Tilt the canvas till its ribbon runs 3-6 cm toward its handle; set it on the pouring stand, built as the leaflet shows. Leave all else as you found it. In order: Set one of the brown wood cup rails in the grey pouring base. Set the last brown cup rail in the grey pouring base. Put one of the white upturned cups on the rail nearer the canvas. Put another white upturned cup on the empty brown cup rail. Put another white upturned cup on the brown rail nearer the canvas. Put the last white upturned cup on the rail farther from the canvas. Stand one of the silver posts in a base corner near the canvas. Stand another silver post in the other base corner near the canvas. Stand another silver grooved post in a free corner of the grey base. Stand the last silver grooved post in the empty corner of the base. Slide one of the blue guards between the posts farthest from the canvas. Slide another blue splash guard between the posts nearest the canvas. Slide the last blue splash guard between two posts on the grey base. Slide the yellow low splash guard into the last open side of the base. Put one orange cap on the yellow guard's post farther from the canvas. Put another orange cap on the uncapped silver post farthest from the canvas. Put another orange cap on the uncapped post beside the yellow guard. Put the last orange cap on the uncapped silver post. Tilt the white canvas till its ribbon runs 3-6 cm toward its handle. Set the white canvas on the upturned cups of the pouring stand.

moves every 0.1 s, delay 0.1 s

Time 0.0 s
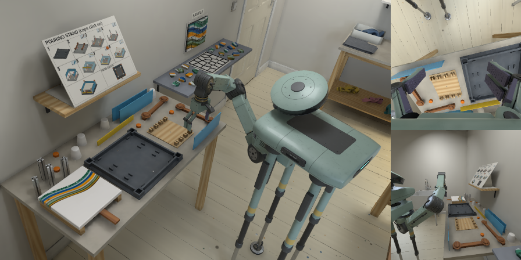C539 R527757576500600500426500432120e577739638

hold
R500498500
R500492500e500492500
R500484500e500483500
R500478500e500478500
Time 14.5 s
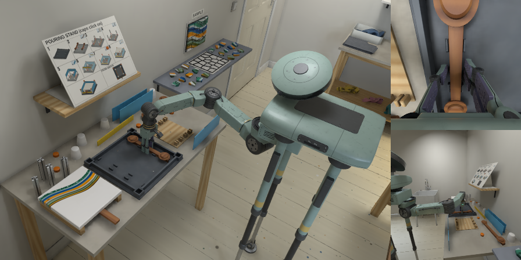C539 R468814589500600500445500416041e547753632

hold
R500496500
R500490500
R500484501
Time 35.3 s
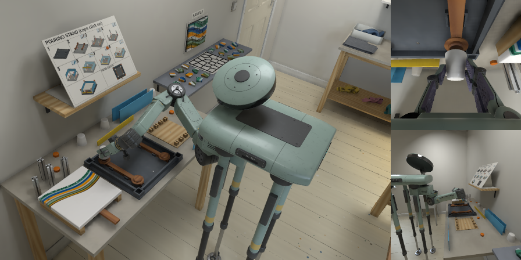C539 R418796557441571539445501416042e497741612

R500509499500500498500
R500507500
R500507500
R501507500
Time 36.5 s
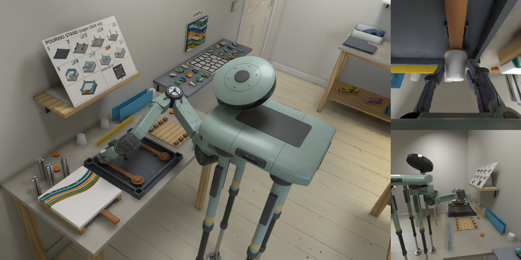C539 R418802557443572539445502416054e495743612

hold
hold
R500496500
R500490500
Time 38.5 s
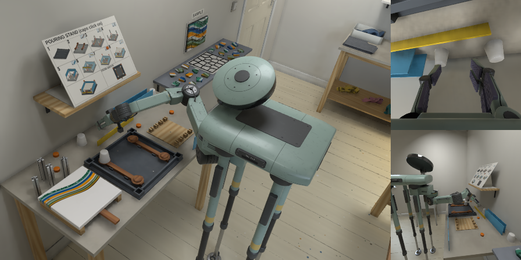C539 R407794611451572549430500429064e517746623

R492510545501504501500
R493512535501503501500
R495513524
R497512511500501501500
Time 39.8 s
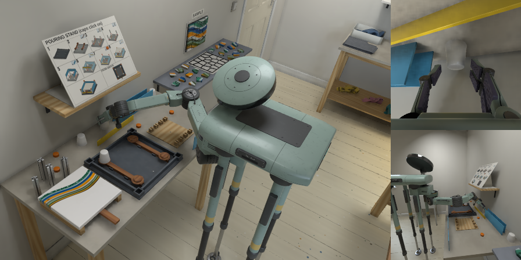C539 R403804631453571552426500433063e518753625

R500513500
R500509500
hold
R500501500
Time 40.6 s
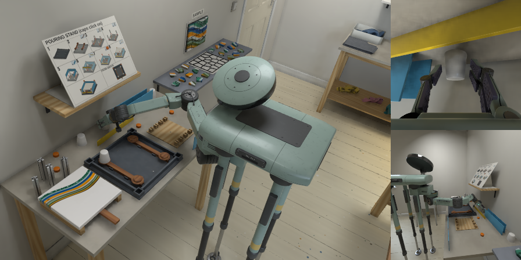C539 R403809631453571553426500433058e518756625

hold
R500500500500500500494
hold
hold
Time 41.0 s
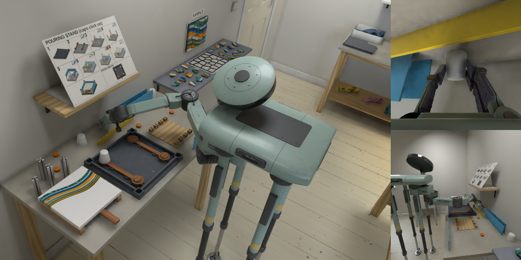C539 R403809631453571553426500433043e518756625

R500500500500500500507
hold
hold
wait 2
R500494500
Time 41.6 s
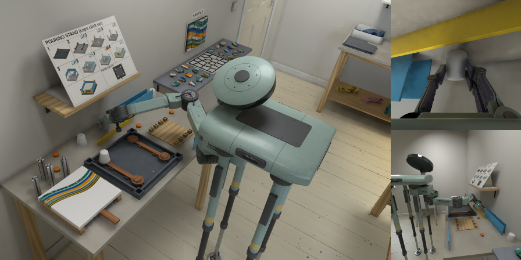C539 R403809631453571553426500433043e518756625

R501486500
R504478497500501500500e502491499
R510474493500502500500e505488499
R520475485500504500500e510483499
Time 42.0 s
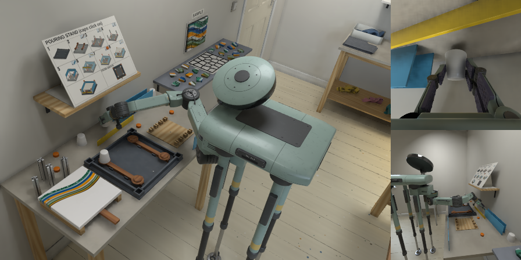C539 R404802630453571553425500434043e518753625

R530477478500506500500e513483499
R537483474500507499500e516485500
R541491471500508499500e514486499
R543496470500508499500e513489499
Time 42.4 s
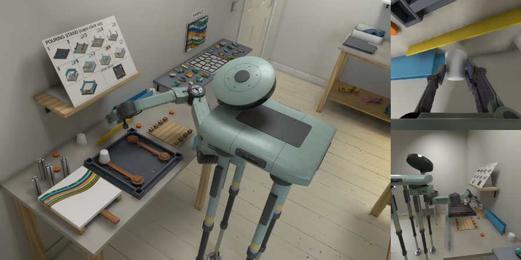C539 R418794620458570557420500440043e525746625

R544499470500508499500e511492499
R543499470500508500500
R537497474500507500500
R530499479499506499500
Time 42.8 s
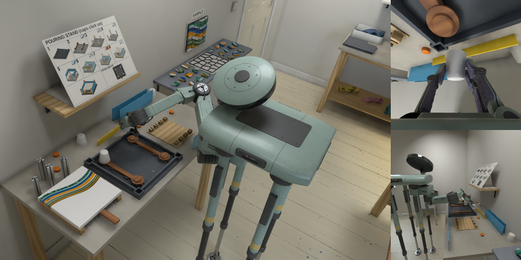C539 R437792608464570561414499450043e531742625

R524501484499505499500
R515506490
R506510494
R502508498
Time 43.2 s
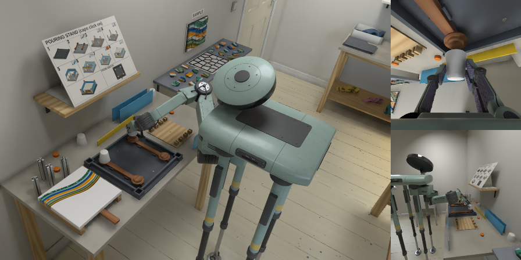C539 R446794602467571563411500454043e532740624

hold
R500500500
hold
R500501500
R500504500500501499500
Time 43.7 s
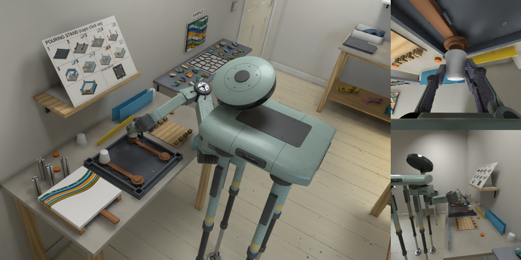C539 R446795602468571563411500454043e532740624

R500508499499501498500
R500510499499500497500
R500509500499500498500
R500507500e498507502
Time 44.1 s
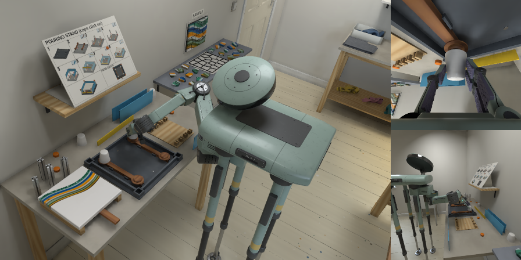C539 R446798601470572562411502455043e530741624

R500507499
R500507500
R500506500
R500504500
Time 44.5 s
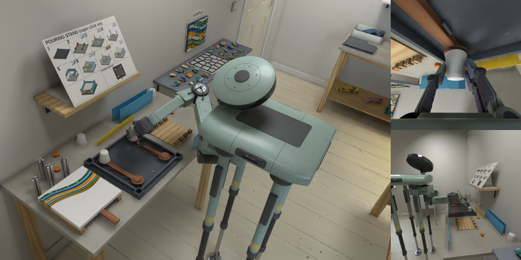C539 R446801601471573562411502455043e529743625

hold
hold
R500501500499500500521
hold
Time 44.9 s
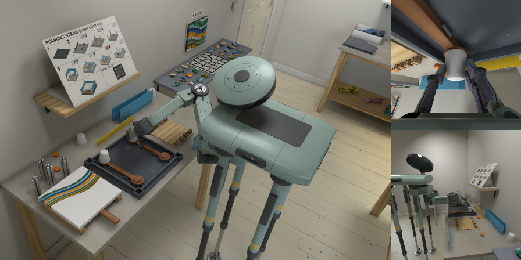C539 R446802601470572562411502455043e529744625

hold
hold
hold
hold
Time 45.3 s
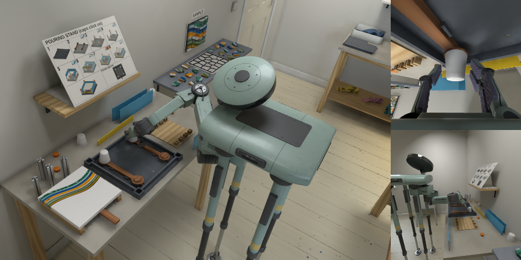C539 R446802601470573562411502455064e529744625

R500497500
R500491500
R500483500
R499478500
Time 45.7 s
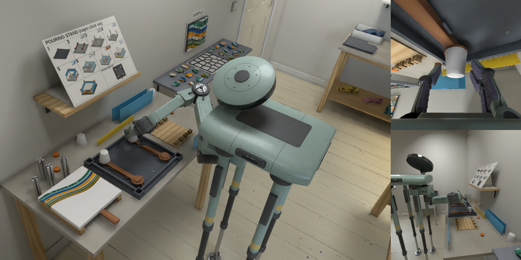C539 R446799601470573562411501455064e530743625

R494476499
R487479497501501500500
R475485495501502500500
R462491493501504500500e458497490
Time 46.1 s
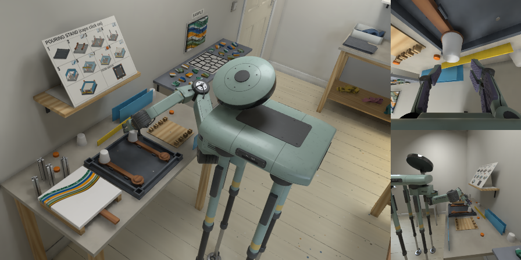C539 R442790600471573562410502456064e528738623

R454498491501505501500e450502487
R451504489500505502500
R450507489500504502500
R449509488501504502500
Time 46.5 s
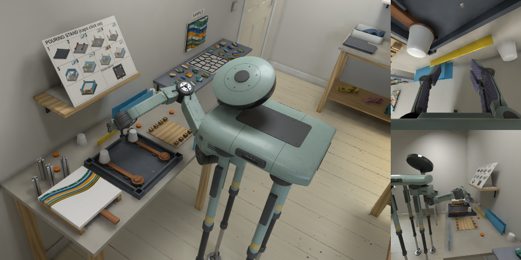C539 R423790596475572565407501463064e508738617

R449511488501505502500
R450511488501505503500
R451512488502504503500
R453512488502504502500e460517470
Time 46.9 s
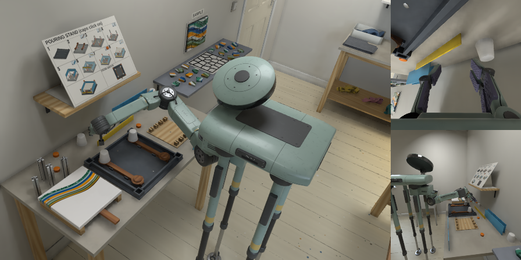C539 R401794590478571567404499470064e487742605

R457511492502504501500
R465508499501503501500
R472506507500503500500
R480506515499503499500
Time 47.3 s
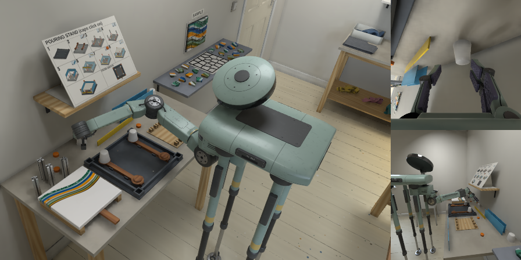C539 R382798588483569570403499477064e471749590

R487508515499502499500
R494511509
R498509504
hold
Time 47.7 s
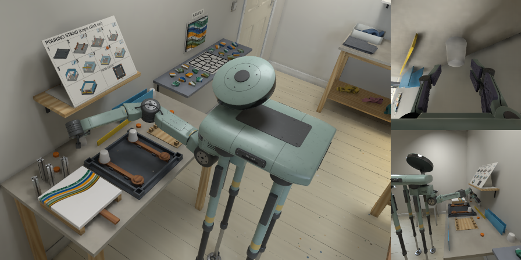C539 R379802592486570570402501480064e469751588

R500501501
R500500500499500500500
hold
hold
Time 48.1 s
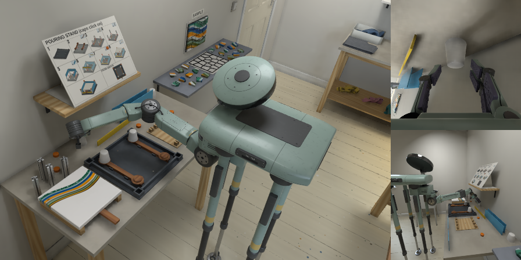C539 R378802592485571569402500479064e469752588

R500504501
R500509501
R500514500
R500515500
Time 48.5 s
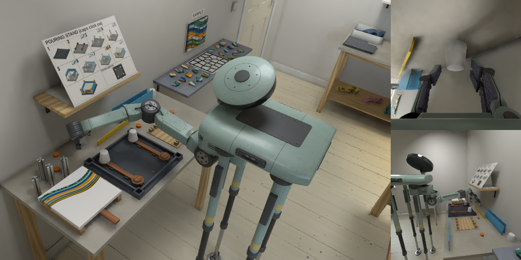C539 R378804592485571569402500479064e469753588

R500513500
R500509500
hold
R500501499
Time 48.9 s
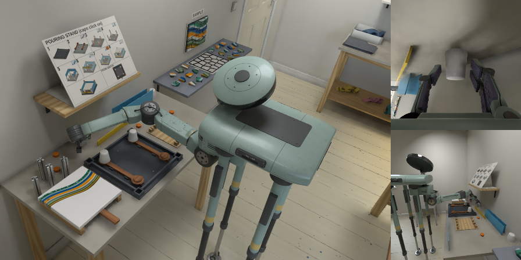C539 R378810592486571569402500479064e468755588

R500500500500500500477
R500500500
hold
hold
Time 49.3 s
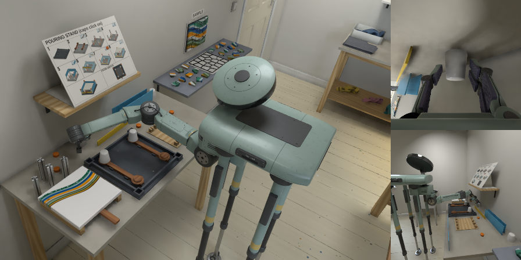C539 R378810592486571569402500479055e468755588

hold
hold
hold
R500500500500500500496
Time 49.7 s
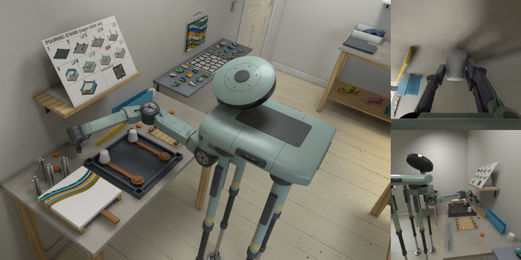C539 R378810592486571569402500479043e468755588

hold
hold
hold
hold
R500493500
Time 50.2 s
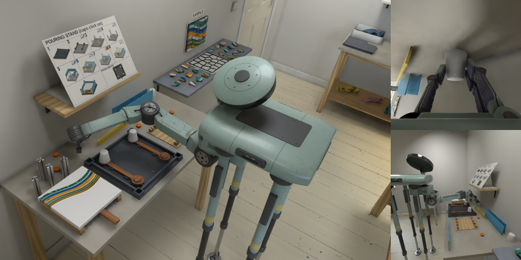C539 R378810592486571569402500479043e468755588

R501487500
R507482503500502501500
R515482508501503503500
R527482514501506504500
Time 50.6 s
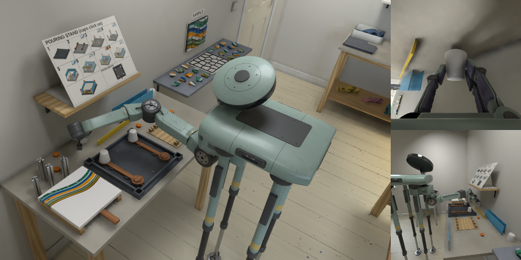C539 R380804593486570569402499481043e469752589

R537482519500508505500e527489528
R543485521500510506500e531491530
R546488522500511507500e534489529
R547489522499512507500e535480523
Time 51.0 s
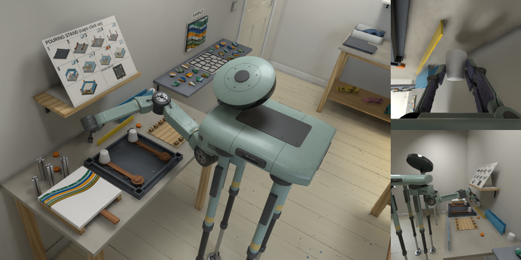C539 R397797602487569572401490493043e481747601

R548490522498512506500e538479521
R549491521497513506500
R550493520496514506500
R550494518495515506500
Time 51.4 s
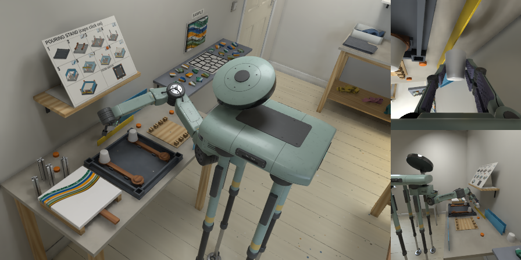C539 R418792611493570571403479511043e497740612

R551495517494515506500
R550496514493516506500
R547497509491516506500e542491509
R543499504490516505500e538490505
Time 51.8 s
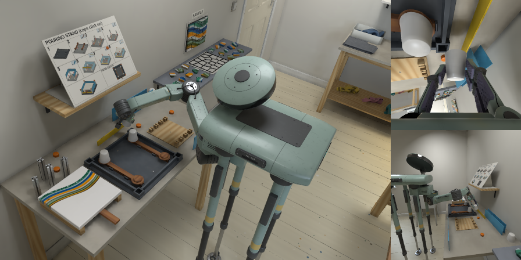C539 R439790619501577564410472534043e516739620

R540500499490516504500
R534502493490516503500
R530503487490516502500e520496501
R526503481489516502500e516489497
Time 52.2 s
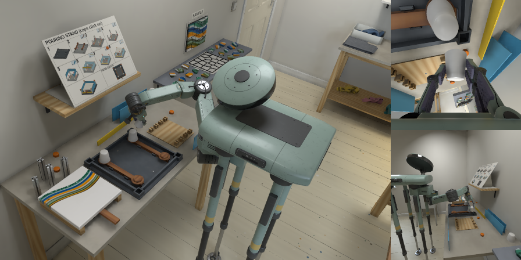C539 R456791617509585551423474558043e531737623

R521503477489516501500e511494499
R518504472489517500500
R515505467489516499500
R511505462490516498500
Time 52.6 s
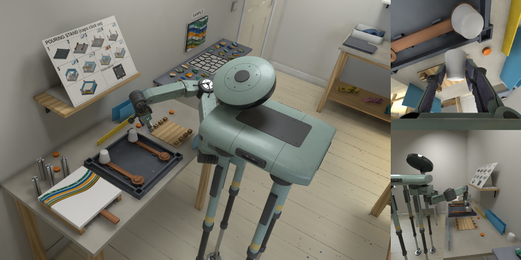C539 R465792607519592534439483578043e536734623

R507504459490516497500
R503503457491516495500
R501502456492516494500
R498502453493517492500
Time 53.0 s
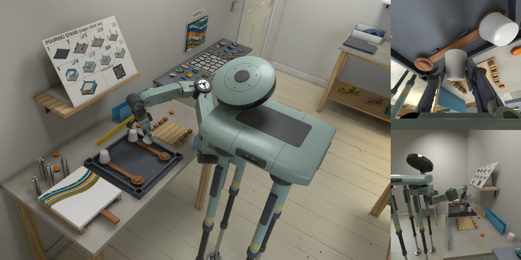C539 R468794589530594516459497591043e531735622

R496501453495516491500
R494500453496516491500
R493499453497516491500e465504491
R491497455498515490500e463506489
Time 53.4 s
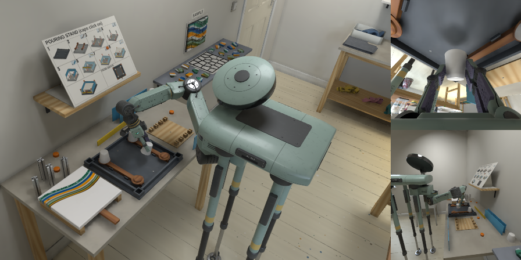C539 R467794569544590501483507598043e517734619

R490497455498515489500
R490497456499515489500
R490497458501515489500
R490498460502514490500
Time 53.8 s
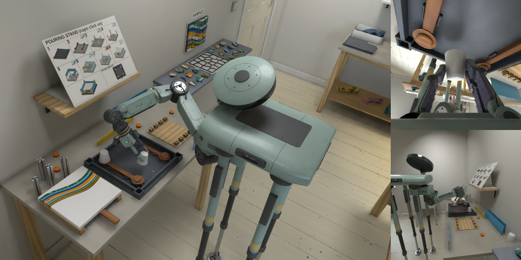C539 R463792549558581489507508599043e501735612

R490499462502513490500
R491501467502512491500
R493504474502510493500
R495507483501507496500
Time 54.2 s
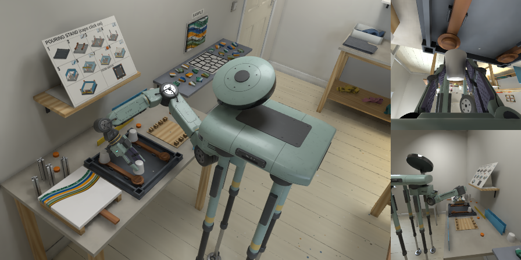C539 R460792533566573481526502596043e489735603

R498509491500503498500
R499506496500501499500
hold
hold
